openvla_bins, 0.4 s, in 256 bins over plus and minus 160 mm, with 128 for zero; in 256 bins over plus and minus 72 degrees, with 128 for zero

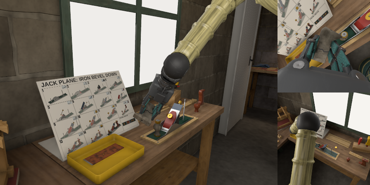R 40 75 821, -38 72 59, 91 42 8, 38. Base. Camera 426, 3 -97 -26

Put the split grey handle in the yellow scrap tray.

77 174 77 91 159 114 58 128 128 128
